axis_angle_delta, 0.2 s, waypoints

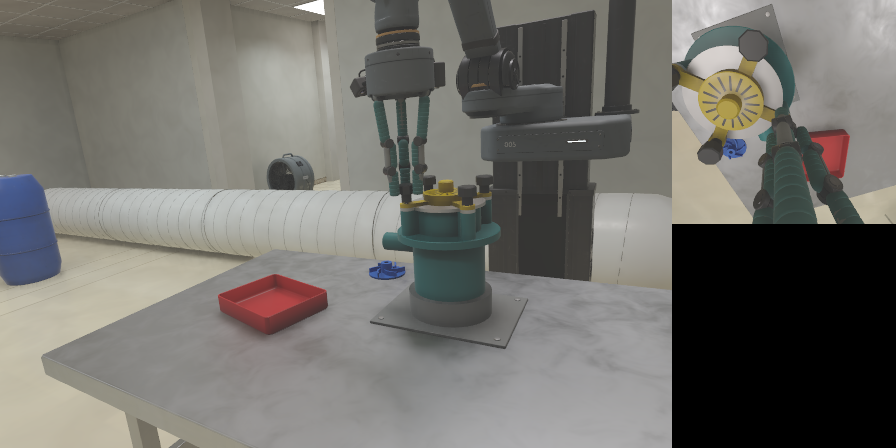R 569 -96 990, 0 0 -100, 91 42 0, 25. Camera 1204 191 1104, -81 -54 -23, -54 84 -9

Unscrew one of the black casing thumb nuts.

position: -0.1 -0.1 0.2; rotation: 0.00 0.00 -1.00 1.5; gripper: 3.5
